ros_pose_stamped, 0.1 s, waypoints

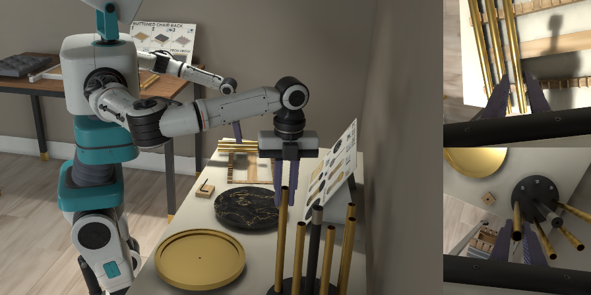R 430 -563 350, 0 0 -100, 98 -22 0, 19. L 586 380 82, 22 12 -97, -27 -95 -18, 30. Base. Camera 62 -1467 930, 21 88 -42, 97 -23 0
right_pose: {position: {x: 0.4301, y: -0.5625, z: 0.3498}, orientation: {x: 0.780, y: 0.625, z: 0.000, w: 0.000}}
right_gripper: {position: 0.0194}
left_pose: {position: {x: 0.5862, y: 0.3798, z: 0.0825}, orientation: {x: -0.981, y: 0.147, z: -0.102, w: 0.075}}
left_gripper: {position: 0.0302}
base: {forward: 0.0000, left: 0.0000, turn_left: 0.000}

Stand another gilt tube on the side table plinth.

right_pose: {position: {x: 0.4300, y: -0.5635, z: 0.3252}, orientation: {x: 0.780, y: 0.625, z: 0.000, w: 0.001}}
right_gripper: {position: 0.0000}
left_pose: {position: {x: 0.5895, y: 0.3875, z: 0.0315}, orientation: {x: -0.982, y: 0.142, z: -0.099, w: 0.073}}
